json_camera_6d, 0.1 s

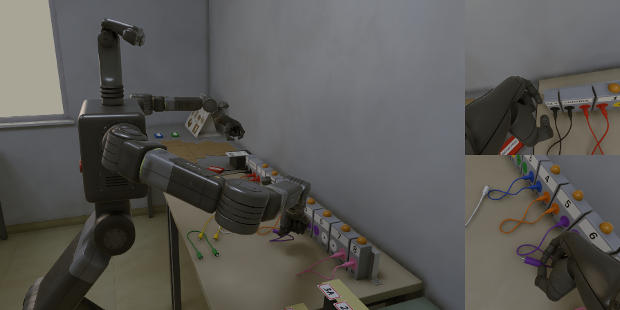R 163 261 1159, -31 91 29, 57 -6 82, 0, tips 17 37 106, 19 54 108, 7 44 65, -10 42 57, -22 41 52. L 18 -67 1742, 19 98 5, -78 18 -60, 12, tips 17 -28 107, 18 -66 107, 6 -44 74, -10 -40 66, -21 -39 60. Base. Camera 652, 1 -95 -30
{"right": {"position": [0.163, 0.261, 1.159], "rotation": [-0.760, -0.416, 0.499, 0.572, -0.064, 0.818], "gripper": 0.000, "thumb": [0.017, 0.037, 0.106], "index": [0.019, 0.054, 0.108], "middle": [0.007, 0.044, 0.065], "ring": [-0.010, 0.042, 0.057], "little": [-0.022, 0.041, 0.052]}, "left": {"position": [0.018, -0.067, 1.742], "rotation": [0.598, -0.078, -0.798, -0.778, 0.182, -0.601], "gripper": 0.012, "thumb": [0.017, -0.028, 0.107], "index": [0.018, -0.066, 0.107], "middle": [0.006, -0.044, 0.074], "ring": [-0.010, -0.040, 0.066], "little": [-0.021, -0.039, 0.060]}, "base": [0.000, 0.000, 0.000]}

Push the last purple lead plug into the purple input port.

{"right": {"position": [0.168, 0.258, 1.165], "rotation": [-0.524, -0.476, 0.706, 0.792, 0.033, 0.610], "gripper": 0.000, "thumb": [0.018, 0.042, 0.104], "index": [0.020, 0.050, 0.106], "middle": [0.007, 0.044, 0.065], "ring": [-0.010, 0.041, 0.058], "little": [-0.021, 0.040, 0.053]}, "left": {"position": [0.018, -0.067, 1.742], "rotation": [0.598, -0.079, -0.798, -0.778, 0.183, -0.601], "gripper": 0.012, "thumb": [0.018, -0.028, 0.107], "index": [0.018, -0.066, 0.107], "middle": [0.006, -0.044, 0.074], "ring": [-0.010, -0.040, 0.066], "little": [-0.021, -0.039, 0.060]}, "base": [0.000, 0.000, 0.000]}
